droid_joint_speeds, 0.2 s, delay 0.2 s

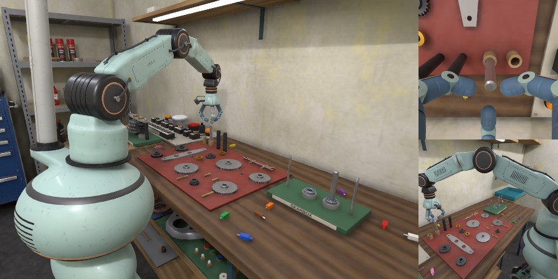R joints -11 56 53 -2 65 -33, 650 131 940, 0 -1 -100, 71 70 0, 30, tips 0 -23 133, 20 11 132, -20 12 132. Torso joints 305. Base. Camera -362 -630 1246, 76 58 -30, 61 -79 1

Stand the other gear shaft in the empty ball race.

[0.00, 0.00, 0.00, 0.00, 0.00, 0.00, 0.79, 0.000, 0.000, 0.000, 0.000, 0.000, 0.000, 0.000, 0.000, 0.000, 0.000, 0.000, 0.000, 0.00]
